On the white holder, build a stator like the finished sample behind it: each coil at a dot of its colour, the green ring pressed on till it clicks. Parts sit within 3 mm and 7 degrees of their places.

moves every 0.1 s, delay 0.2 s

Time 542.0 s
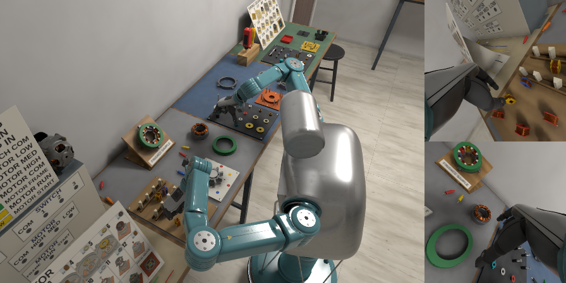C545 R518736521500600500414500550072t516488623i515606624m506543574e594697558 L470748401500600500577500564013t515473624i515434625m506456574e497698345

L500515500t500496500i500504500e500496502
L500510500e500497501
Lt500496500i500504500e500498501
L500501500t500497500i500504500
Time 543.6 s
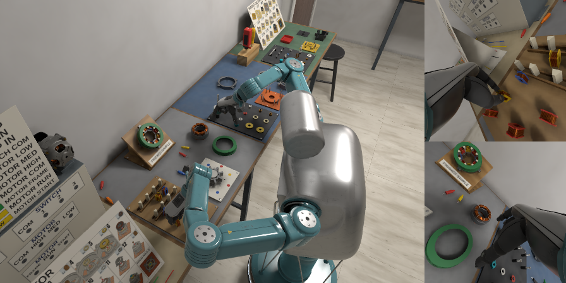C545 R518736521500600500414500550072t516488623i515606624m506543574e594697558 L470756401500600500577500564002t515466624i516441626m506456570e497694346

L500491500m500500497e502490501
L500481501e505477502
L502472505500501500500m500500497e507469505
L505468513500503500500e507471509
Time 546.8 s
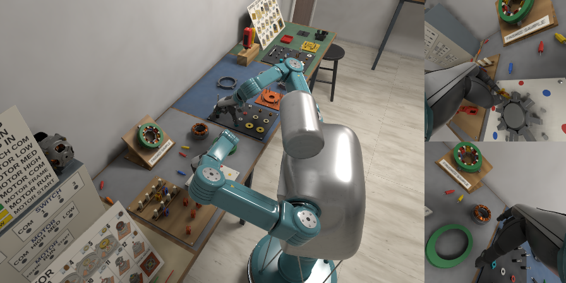C545 R518736521500600500414500550072t516488623i515606624m506543574e594697558 L492755453501600501598498522003t515466624i516442625m507455562e499687390

L505500502500497499500t501492498i501508497
L504500501500500499500t500497499i500503499
Lt500501500i500499500
L501501500t500501500i500499500
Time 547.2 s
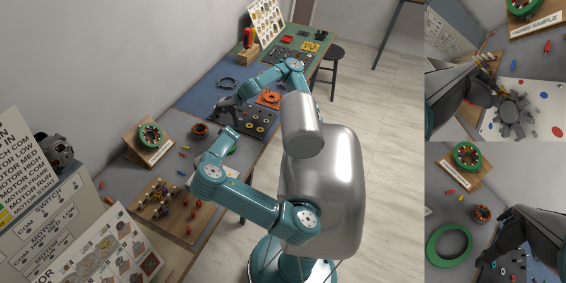C545 R518736521500600500414500550072t516488623i515606624m506543574e594697558 L495755454503600501594497533003t515466624i516442625m507455562e500688394

Lt500502500i500498500
Lt500502500i500498500
L500500500t500506500i499493500m500500502
Lt500507500
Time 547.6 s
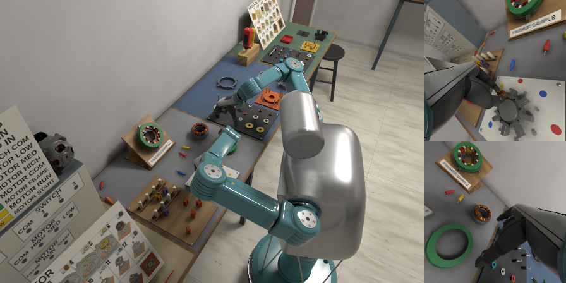C545 R518736521500600500414500550072t516488623i515606624m506543574e594697558 L495756454503600501594497533006t515468624i516439625m507455562e500689394

Lt500507500m500501507
L500498500t500502500i500499500m500503506
L499489498500501500500t500499500m500501507
L495481494500503500500m499499504e501486490
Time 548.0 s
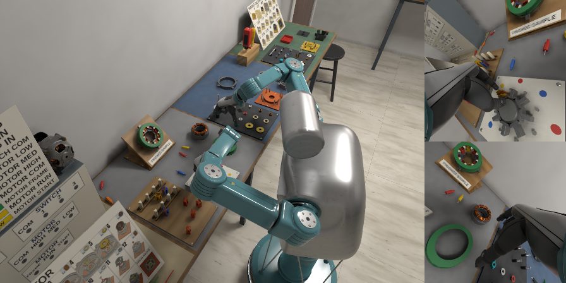C545 R518736521500600500414500550072t516488623i515606624m506543574e594697558 L495756454503600501594497533016t515475624i515433626m507456567e500689394

L485480483500508500500m499499504
L473484470500515501500
L461492456500522501500m500500502
L453497447500526501500e494503419
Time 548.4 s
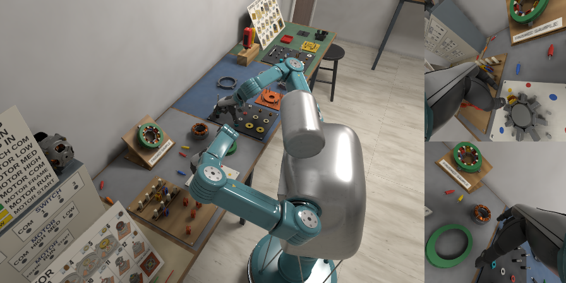C545 R519736521500600500414500550072t516488623i515606624m506543574e594697558 L491748449503600501597497525014t515473624i515433626m506456573e500684388

L451500444500528501500e502509416
L454500447500527501500e510512422
L460500454500523501500e514512437
L468499462500519502500
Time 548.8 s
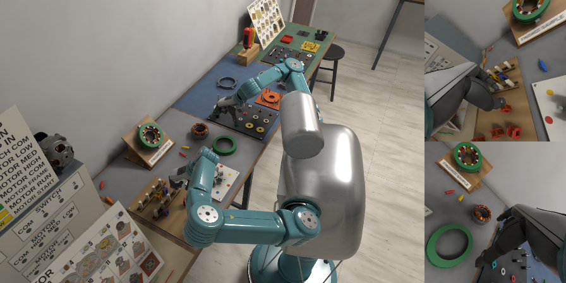C545 R518737521500600500414500550072t516488623i515606624m506543574e594697558 L471747427502600500599498487014t515473624i515433626m506456574e497685355

L478500474500513501500
L486501485500508500500
L493500494
L498500498
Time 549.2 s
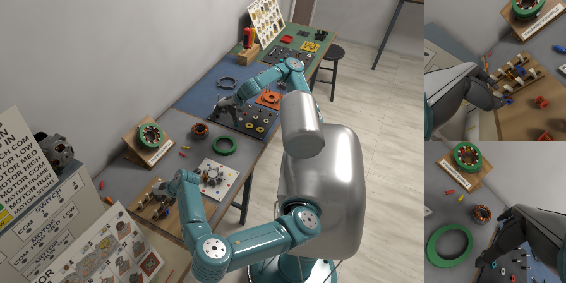C545 R518736521500600500414500550072t516488623i515606624m506543574e594697558 L459747413500600500593500463014t515473624i515433626m506456574e503690335

L500500500500500501500
hold
hold
hold
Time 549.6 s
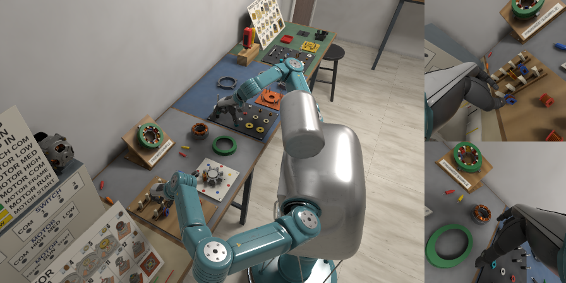C545 R518736521500600500414500550072t516488623i515606624m506543574e594697558 L458747412500600500592500461014t515473624i515433626m506456574e503691333

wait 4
L501505501500499500500
L501510501500497499500
L501516500
L500518500500499500500t500498500i500503500
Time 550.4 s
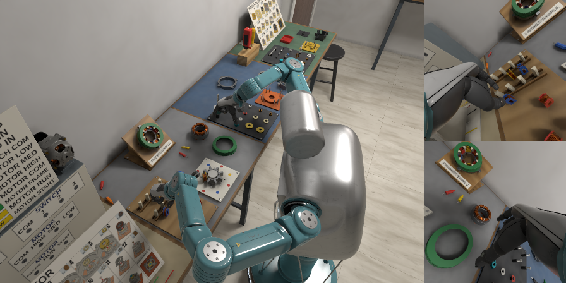C545 R518736521500600500414500550072t516488623i515606624m506543574e594697558 L458749413500600500593500462014t515473624i515433626m506456574e503691333

L500516500t500496500i500505500
L500510500t500496500i500506500
L500505500t500496500i500506500
Lt500496500i501506500
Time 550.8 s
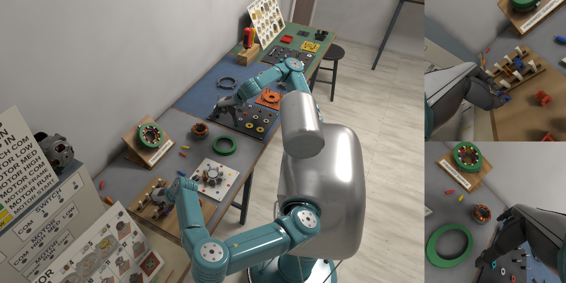C545 R518736521500600500414500550072t516488623i515606624m506543574e594697558 L458755413500600500593500464010t515471624i515436626m506456574e502694334

Li501505500
Lt500499500i500502499
Lt500497499i500505498
Lt500492498i501509497m500500497
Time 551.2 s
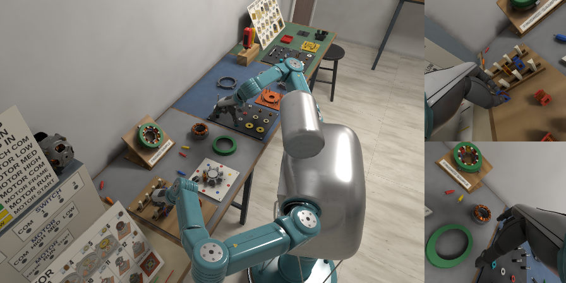C545 R518736521500600500414500550072t516488623i515606624m506543574e594697558 L458756413500600500593500464005t515468624i516441626m506456574e502695334

L500498500t501488496i502512496
L500490500m500500497
L501480501t502488496m500500497e503487500
L505471503500502500500i502511496m500500497
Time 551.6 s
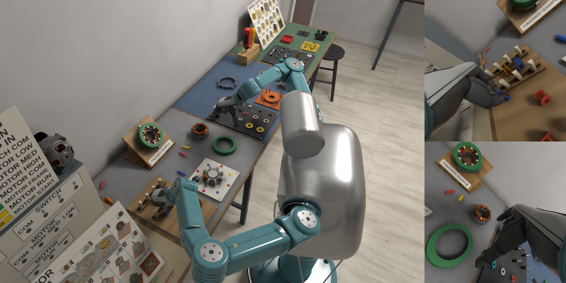C545 R518736521500600500414500550072t516488623i515606624m506543574e594697558 L458755413500600500593500464003t515467624i516443625m506456572e502695334

L513468508500507500500m500500497
L528478517500515500500t501489497m500500497
L542490525499523500500
L553497532499529500500m500500497
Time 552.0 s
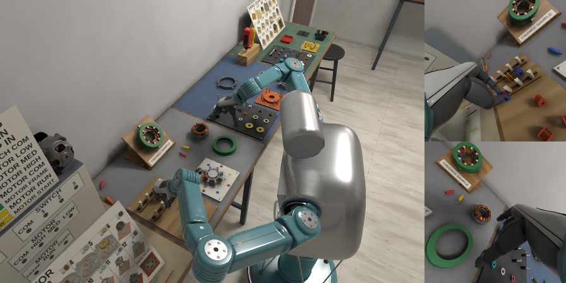C545 R518736521500600500414500550072t516488623i515606624m506543574e594697558 L462744415500600500590500457003t516467624i516443625m506456568e504689333

L558499536500532500500e496494510
L560501536500533499500m500500497e494494516
L558501535500532499500e492496521
L552503532501528499500e491500522
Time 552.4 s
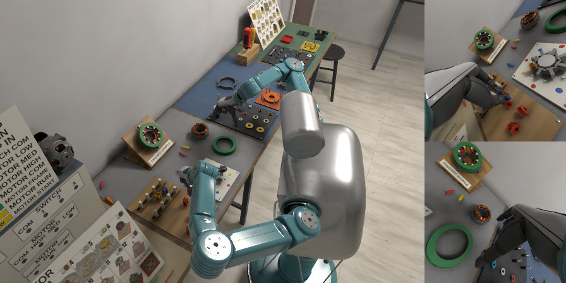C545 R518736521500600500414500550072t516488623i515606624m506543574e594697558 L485742429499600499564500423003t515467624i516443625m506456565e503687336

L542507526501524499500e492501522
L528517517500516499500
L515527510500509499500
L507525504
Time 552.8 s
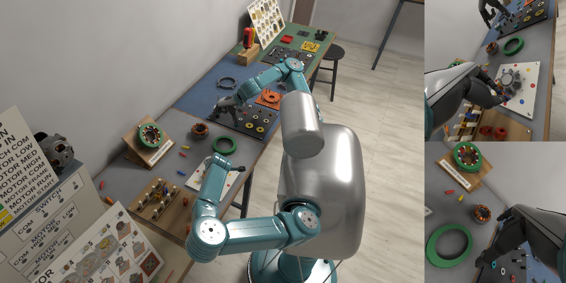C545 R518736521500600500414500550072t516488623i515606624m506543574e594697558 L505744441500600500530500405003t515467624i516443625m506456564e500686346

L503517501
L500509500
hold
hold
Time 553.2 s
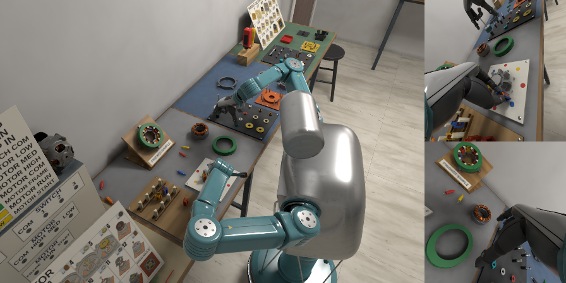C545 R518736521500600500414500550072t516488623i515606624m506543574e594697558 L508753442500600499525499403003t515467624i516443625m506456564e497691349

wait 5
L499500500
hold
hold
hold
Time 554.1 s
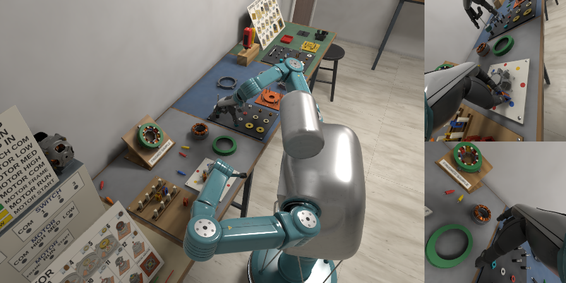C545 R518736521500600500414500550072t516488623i515606624m506543574e594697558 L508754443500600500526500403003t515467624i516443625m506456564e497692349

L501503502502492502500
L501506503504483503500
L501504504504481502500
L500501504503484501500
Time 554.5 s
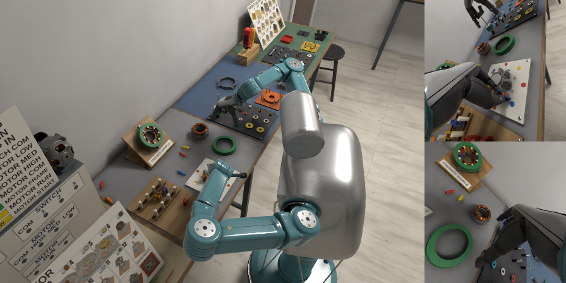C545 R518736521500600500414500550072t516488623i515606624m506543574e594697558 L508754443499600501530501405003t515467624i516443625m506456564e497692350

L498500502502490501500
L497500501501497501500
L497500501501506501500t502488497m500499499
L498500503502513501500
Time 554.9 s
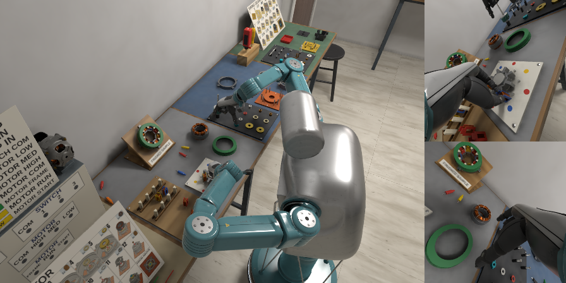C545 R518736521500600500414500550072t516488623i515606624m506543574e594697558 L508755444497600505551506414003t515467624i516443625m506456564e495695353

L498500505502516501500e502498492
L498500506502516501500
L498500506502510501500
L498500505502504500500t501491498i501508498
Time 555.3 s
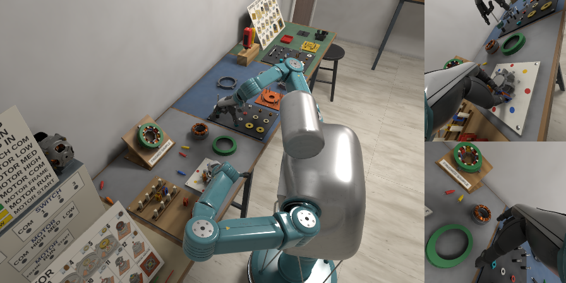C545 R518736521500600500414500550072t516488623i515606624m506543574e594697558 L507755446496600508534509406004t516467624i516443625m506455563e496695350

L499500504502501500500t500497499i500503499
Lt500501500i500500499
Lt500502500i500499500
Lt500502500i500498500
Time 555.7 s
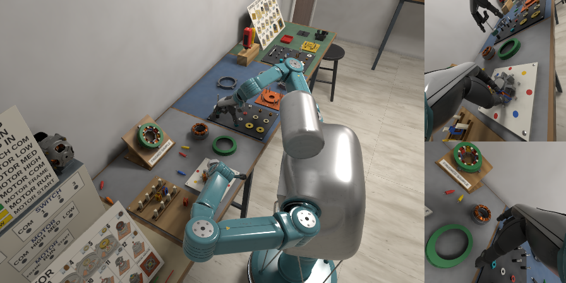C545 R518736521500600500414500550072t516488623i515606624m506543574e594697558 L506755448496599511528511405004t516467624i516442626m506455563e496695350

Lt500502500i500498500
Lt500505500i499493500m500500502
Lm500499504
Lt499502500m500501505
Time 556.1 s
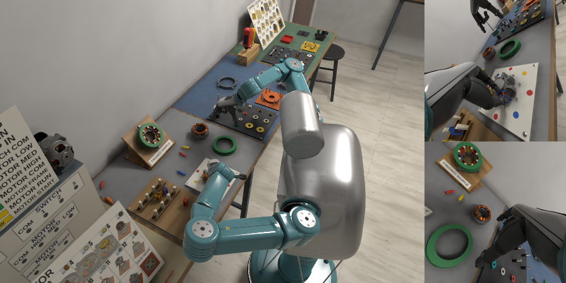C545 R518736521500600500414500550072t516488623i515606624m506543574e594697558 L506755448496599511528512405008t516470624i516441625m506455563e496696350

Lm500502507
L500499500i500499500m500502506
L499492500500499500500m500499503
L496484498499496500500m500500502
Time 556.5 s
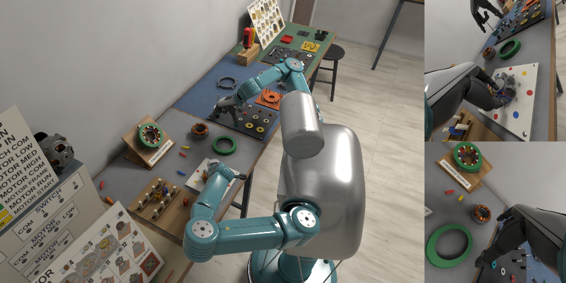C545 R518736521500600500414500550072t516488623i515606624m506543574e594697558 L506755448496599511528512405014t515473624i515434626m506456568e496696350

L489480491499488500500m500500502
L480482483498479499500m500501503
L469490474497468498500e506488489
L460496468496460497500e505491492
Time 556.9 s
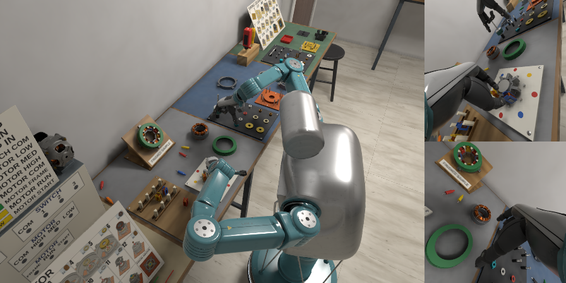C545 R518736521500600500414500550072t516488623i515606624m506543574e594697558 L504750447495599510536511407014t515473624i515433626m507456572e497692349

L459499467497458497500e503495494
L461500469497461497500e502495499
L467501474498467497500e501497500
L475500479498474498500e500498501
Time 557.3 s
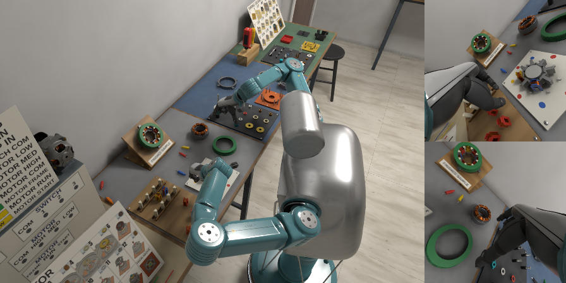C545 R518736521500600500414500550072t516488623i515606624m506543574e594697558 L489747434497600503578505438013t515473624i515433626m507457574e499689345

L483501486498483499500e499500502
L489500492499490499500e500498503
L495500496500495500500
hold
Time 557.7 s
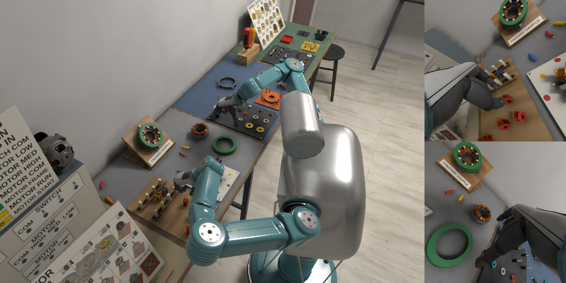C545 R518737521500600500414500550072t516488623i515606624m506543574e594697558 L478747425500600500596500473013t515473624i515433626m507457574e499688345

hold
hold
hold
hold
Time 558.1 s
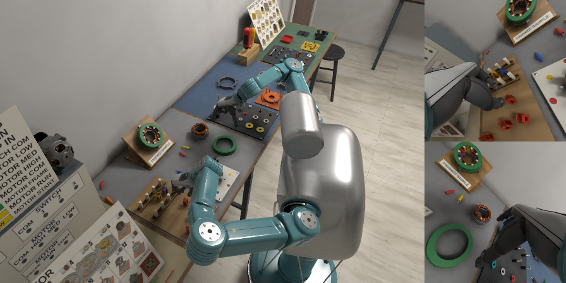C545 R518736521500600500414500550072t516488623i515606624m506543574e594697558 L476747424500600500597500477013t515473624i515433626m507457574e499688345

hold
L500505501500501500500
L501510501
L501516501500501499500
L500518500t500497500i500504500
L500515500500501500500t500495500i500506500
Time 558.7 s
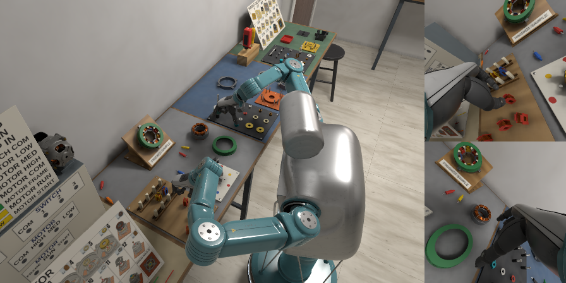C545 R518736521500600500414500550072t516488623i515606624m506543574e594697558 L477749424500600500597500476013t515473624i515433626m507457574e499689345

L500510500t500495500i500506500
L500505500t500495500i500506500
L500502500t500496500i501506500
Lt500496500
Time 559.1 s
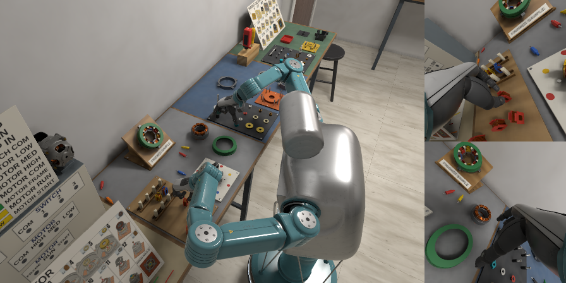C545 R518736521500600500414500550072t516488623i515606624m506543574e594697558 L477755424500600500597500475007t515469624i515438626m507457574e498692345

Lt501497499i501504498
Lt501493498i501508497m500500498
Lt501488496i502512496m500500497
L500498500
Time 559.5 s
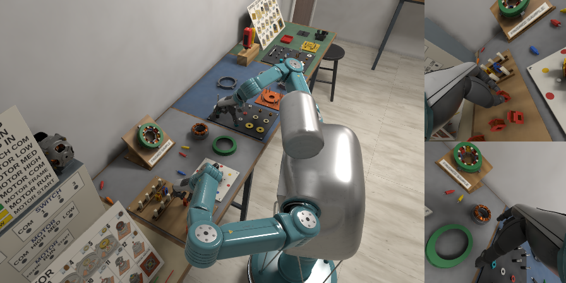C545 R518736521500600500414500550072t516488623i515606624m506543574e594697558 L477756424500600500597500475004t515467625i516441626m507457574e498693345

L500490500t501487496i502512496m500500497
L500481501m500500497
L502472506500501500500m500500497e504482503
L505468514500503500500m500500497
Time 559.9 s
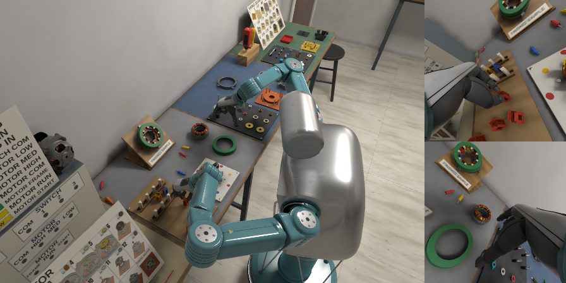C545 R518736521500600500414500550072t516488623i515606624m506543574e594697558 L477754424500600500597500475002t515466624i516442626m507457571e498692345

L511477531500506500500
L516490547500509500500m500500497
L519497559500511500500e494495553
L521499562500512500500m500500497e497497555
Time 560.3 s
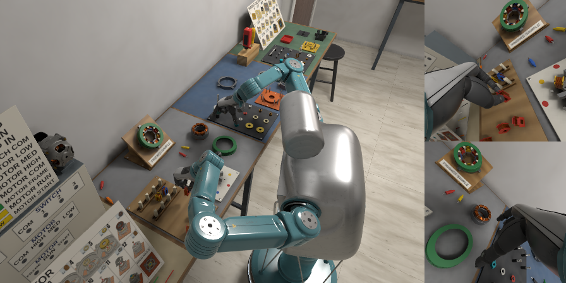C545 R518736521500600500414500550072t516488623i515606624m506543574e594697558 L479743431500600500596500471002t515466624i516442626m507456568e498685350

L520503557500511500500e500500550
L516508547500509500500
L510518531501506500500t502488496m500499498
L506527517501504500500
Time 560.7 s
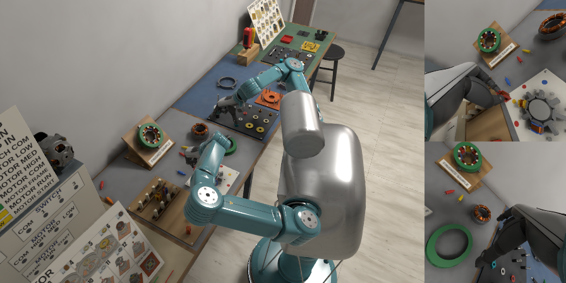C545 R518736521500600500414500550072t516488623i515606624m506543574e594697558 L488743455500600499590499455002t515466624i516442626m507456565e497684373

L502525506
L500517502
L500508500
hold
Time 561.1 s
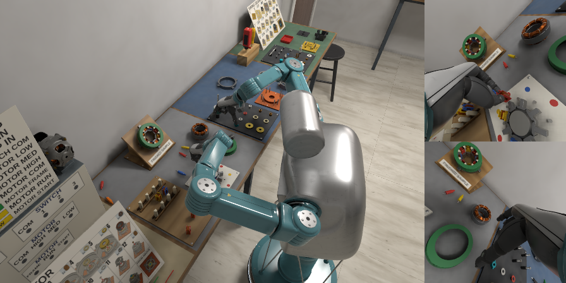C545 R518737521500600500414500550072t516488623i515606624m506543574e594697558 L491752465500600499586499450003t515466624i516442626m507455563e497690381

hold
L500500500
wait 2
L503503500500503500500
L505506500500507501500
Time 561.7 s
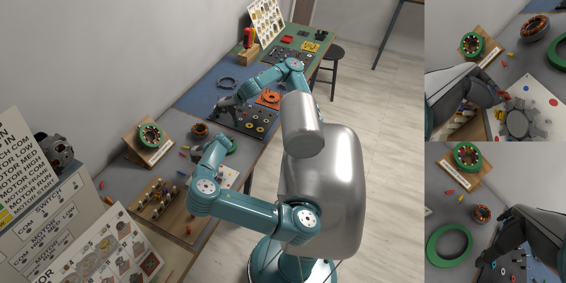C545 R518736521500600500414500550072t516488623i515606624m506543574e594697558 L491754465500600500586500450003t515466624i516442626m507455563e496691382

L505505499500511500500e499499494
L503502499500513499500e499497491
L501500497500509499500
L500500496499503500500
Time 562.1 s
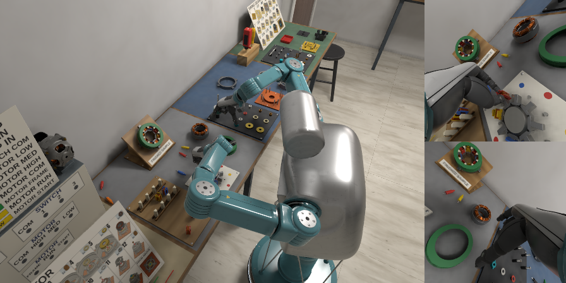C545 R518737521500600500414500550072t516488623i515606624m506543574e594697558 L492755465500600500580500440003t515466624i516442626m507455563e496691380

L501500497499494500500
L503500498499487499500
L505500497500484499500
L506500497500484499500
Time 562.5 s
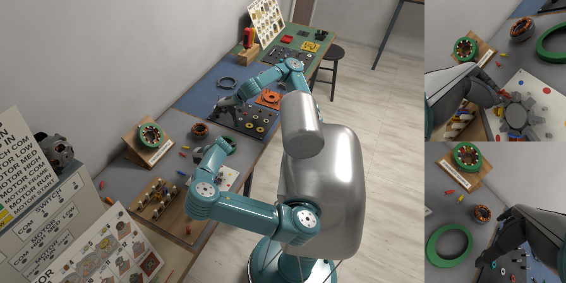C545 R518736521500600500414500550072t516488623i515606624m506543574e594697558 L493755463500600499580499440003t516466624i516442626m507455563e496691378

L505500497499490499500
L505500497t501491498i501509497
L504500498t500497499i500503499
L502500499t500501500i500499500
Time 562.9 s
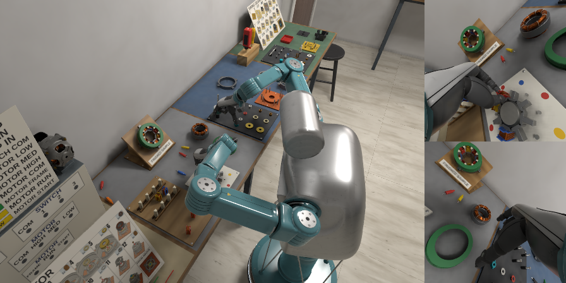C545 R518736521500600500414500550072t516488623i515606624m506543574e594697558 L495755462502600498590497456003t516466624i516442626m507455563e497690382

Lt500501500i500499500
Lt500502500i500498500
Lt500502500i500498500
Lt500505500i499493500m500500502
Lt500505500i499493500
